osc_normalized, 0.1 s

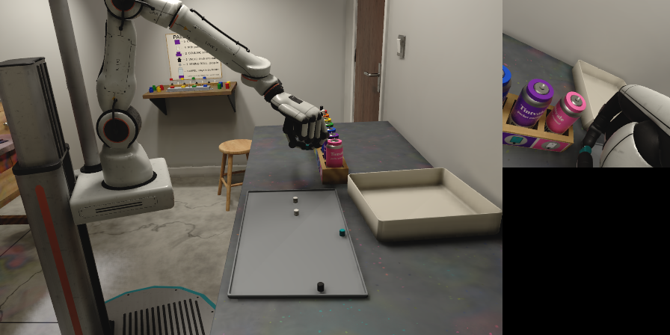R 609 -149 110, 7 -7 -100, 72 -69 10, 0, tips 24 50 154, 26 79 156, 9 64 89, -14 61 80, -31 60 72. Base. Camera 142 -1244 517, 23 90 -36, 96 -27 -6

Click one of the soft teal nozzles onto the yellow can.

[0.085, 0.121, 0.047, 0.000, 0.002, 0.068, 1.00, 0.000, 0.000, 0.000, 0.000, 0.000, 0.000, 0.000, 0.000, 0.000, 0.000, 0.000, 0.000, 0.000, 0.000, 0.000, 0.000, 0.000, 0.000]
